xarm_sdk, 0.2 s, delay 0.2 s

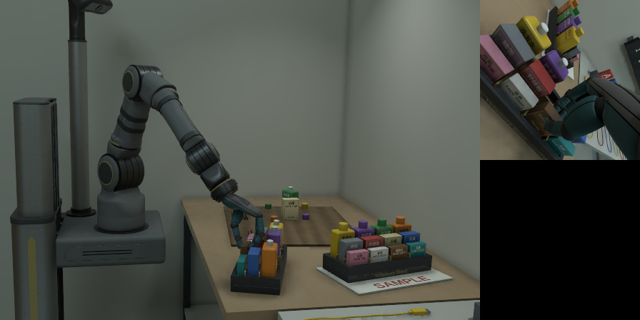R 335 -380 78, -6 -20 -98, 94 -33 1, 12, tips 14 26 104, 17 50 106, 4 50 106. Base. Camera 70 -1605 470, 19 97 -16, 98 -19 2
arm.set_servo_cartesian([335.4, -380.3, 77.6, 179.4, 12.0, 70.6])
arm.set_gripper_position(122)
arm.move_thumb(13.7, 25.7, 104.4)
arm.move_index(17.3, 49.9, 105.6)
arm.move_middle(3.7, 49.8, 105.6)
base.move(0.0, 0.0, 0.0)

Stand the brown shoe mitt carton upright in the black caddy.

arm.set_servo_cartesian([336.0, -379.5, 61.2, 179.4, 12.0, 70.6])
arm.set_gripper_position(0)
arm.move_thumb(13.9, 35.4, 101.7)
arm.move_index(17.0, 43.4, 103.6)
arm.move_middle(3.8, 46.4, 104.2)
base.move(0.0, 0.1, 0.0)
